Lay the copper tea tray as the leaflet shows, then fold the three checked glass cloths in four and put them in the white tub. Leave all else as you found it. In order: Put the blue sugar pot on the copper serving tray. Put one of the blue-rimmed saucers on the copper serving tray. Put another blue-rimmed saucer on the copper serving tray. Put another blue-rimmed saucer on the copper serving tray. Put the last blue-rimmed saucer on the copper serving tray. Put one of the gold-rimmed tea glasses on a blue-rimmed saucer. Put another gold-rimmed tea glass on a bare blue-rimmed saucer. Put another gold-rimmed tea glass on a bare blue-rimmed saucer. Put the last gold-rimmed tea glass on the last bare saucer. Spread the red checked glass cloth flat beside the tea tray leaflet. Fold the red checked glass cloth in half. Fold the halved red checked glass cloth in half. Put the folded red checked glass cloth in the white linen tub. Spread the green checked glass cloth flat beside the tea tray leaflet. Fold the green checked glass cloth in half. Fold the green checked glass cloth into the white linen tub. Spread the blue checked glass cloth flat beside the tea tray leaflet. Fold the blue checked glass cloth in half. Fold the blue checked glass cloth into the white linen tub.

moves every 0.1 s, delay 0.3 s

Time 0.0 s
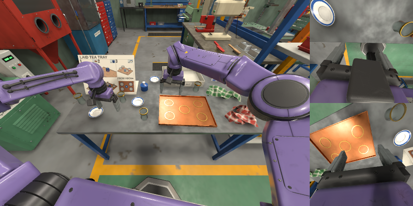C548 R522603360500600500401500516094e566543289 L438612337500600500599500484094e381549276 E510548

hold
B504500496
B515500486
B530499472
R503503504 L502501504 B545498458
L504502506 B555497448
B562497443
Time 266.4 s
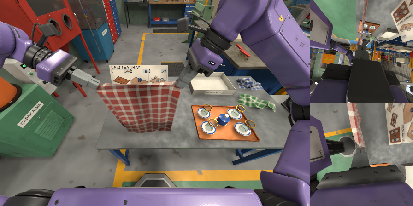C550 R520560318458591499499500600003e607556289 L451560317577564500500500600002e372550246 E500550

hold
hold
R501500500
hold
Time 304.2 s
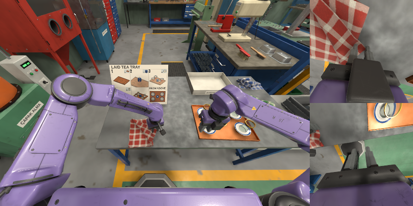C550 R559619306500600500600500503027e629579263 L499664326499600500596501529024e438557305 E500550

hold
L500504499500500499494
hold
hold
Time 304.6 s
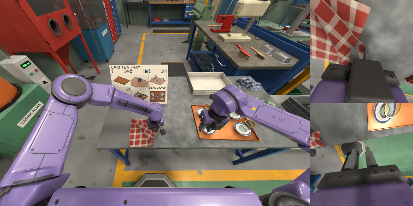C550 R559619306500600500600500503027e629579263 L499664326499600500596501529018e438557305 E500550

hold
L500504500499500499496
hold
hold
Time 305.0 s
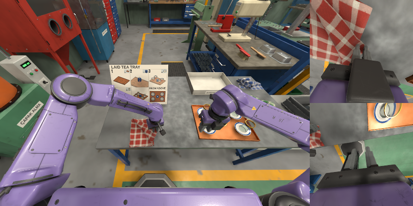C550 R559619306500600500600500503027e629579263 L499664326499600501596501529012e438557305 E500550

hold
L500504500499500499494
hold
hold
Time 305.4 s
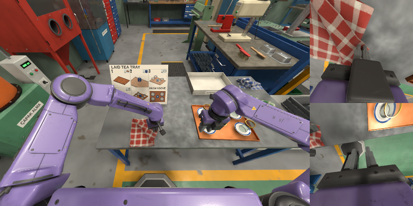C550 R559619306500600500600500503027e629579263 L499664326499600500596501529006e437557305 E500550

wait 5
L500499499
L500494499499500500510
L500486499500498500509
L501480500500495500513e495487496
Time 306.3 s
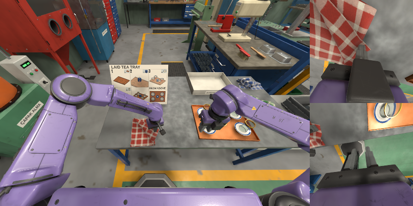C550 R559619306500600500600500503027e629579263 L499664326499600500596500529000e437557305 E500550

L502478499500489500500e497486496
L503482499500484499508
L505487498500479500500
L505491499500477500508
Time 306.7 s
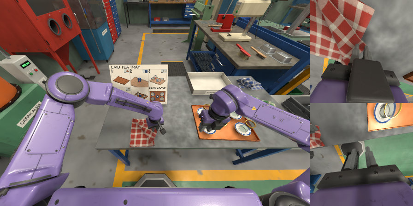C550 R559619306500600499600500503027e629579262 L499662325499600500595501531016e437555304 E500550

L506493498500475500500
L506494498500474500508e509490496
L505494498500474500500
L505495498500474500503
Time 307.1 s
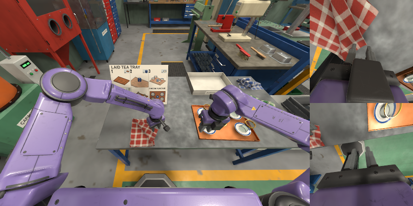C550 R559620306500600500600500503027e629579262 L501657325500600500587500550032e437551303 E500550

L505495499500475500500
L505495499500476500500
L504496499500481500500
L503497499500485500500
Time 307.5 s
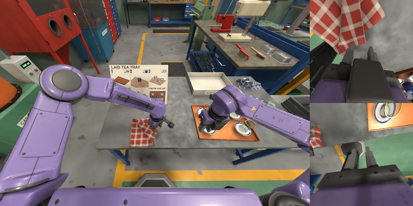C550 R559620306500600500600500503027e629579263 L502655324500600500570500571043e441548302 E500550

hold
hold
hold
hold
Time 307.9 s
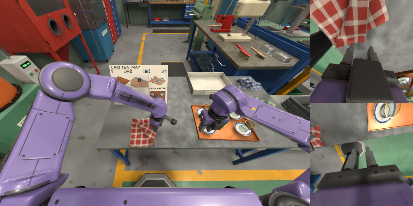C550 R559620306500600500600500503027e629579263 L504654324500600500554500584043e444545300 E500550

hold
L500501500500498500500
L500504500500495500500e500503501
L501508500500491500500
L501512500500488500500
L501516500500488500500
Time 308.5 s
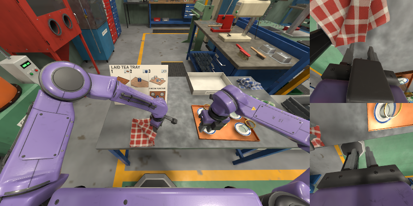C550 R559620306500600500600500503027e629579263 L504654324500600500552500585043e444545300 E500550

L501519499500489500500
L501522499500492500500
L501523499
L500520500
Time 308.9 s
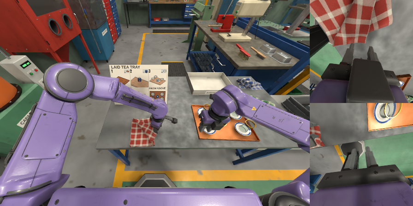C550 R559619306500600500600500503027e629579263 L504657324500600500543500590043e446546300 E500550

L500515500e502510504
L500509500
hold
hold
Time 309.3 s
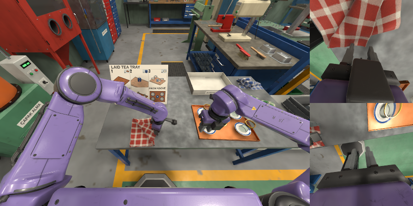C550 R559619306500600500600500503027e629579263 L504663324500600499537501593043e449549301 E500550

hold
hold
L500501500500500499494
R500500500
